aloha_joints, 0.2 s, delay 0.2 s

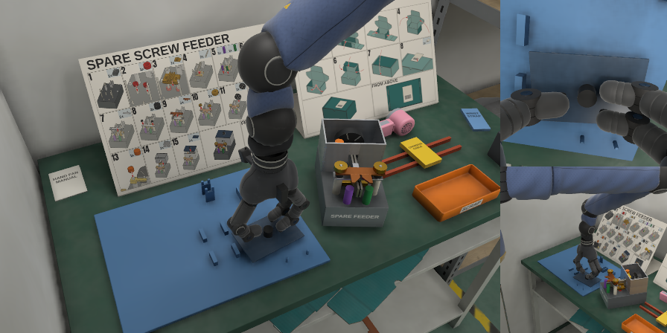R joints 84 37 -122 106 -57 -14 -102, 643 -214 38, -1 0 -100, -21 -98 0, 26, tips 0 -25 159, 15 24 160, -15 23 160. Torso joints 898. Base. Camera 268 198 734, 52 -51 -69, -69 -72 0
[1.462, 0.654, -2.126, 1.841, -0.987, -0.238, -1.786, 0.17, 0.000, -0.025, 0.159, 0.015, 0.024, 0.160, -0.015, 0.023, 0.160, 0.898, 0.000, 0.000, 0.000]

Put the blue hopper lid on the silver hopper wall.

[1.448, 0.645, -2.144, 1.821, -0.958, -0.246, -1.798, 0.17, 0.000, -0.025, 0.159, 0.015, 0.024, 0.160, -0.015, 0.023, 0.160, 0.898, 0.000, 0.000, 0.000]
